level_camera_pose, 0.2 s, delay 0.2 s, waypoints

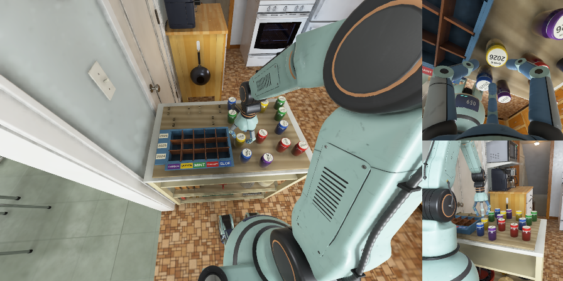R 150 556 378, 5 100 0, 100 -5 5, 56, tips 0 -36 147, 31 18 146, -32 18 147. Base. Head -4 58. Camera 684, 0 85 53, 100 0 0
R538639344505600500600495505056t500500500i500500500m500500500 B500500500 E500500

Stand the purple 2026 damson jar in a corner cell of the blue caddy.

R539639347505600500599495510056i500500501 E500499
